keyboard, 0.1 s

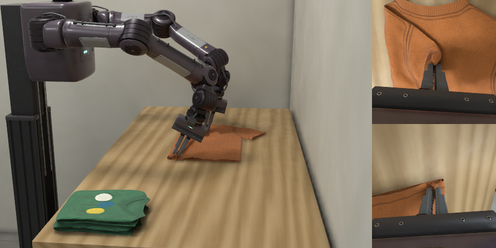R -36 568 1655, -45 89 5, -88 -45 10, 5. L 78 565 1953, -23 97 3, 97 23 -12, 3. Base. Camera 1393, 0 27 96, 100 1 0

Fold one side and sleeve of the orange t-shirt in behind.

R> d1 r1 s1 l3 z19 L> d2 r1 l1 z21
